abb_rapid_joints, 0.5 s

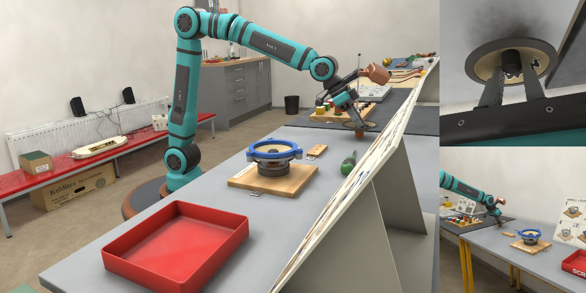R joints -27 8 108 0 31 0, 739 350 54, 48 24 -84, -46 89 0, 26. Camera 1368 -647 346, -80 53 -30, 57 82 -8
MoveAbsJ [-27.4,7.9,107.8,-0.5,31.4,0.5], vmax, fine, tool0;
g_MoveTo 26.3;

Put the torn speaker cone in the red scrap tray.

MoveAbsJ [-27.4,7.7,107.3,-0.5,32.1,0.5], vmax, fine, tool0;
g_MoveTo 21.9;
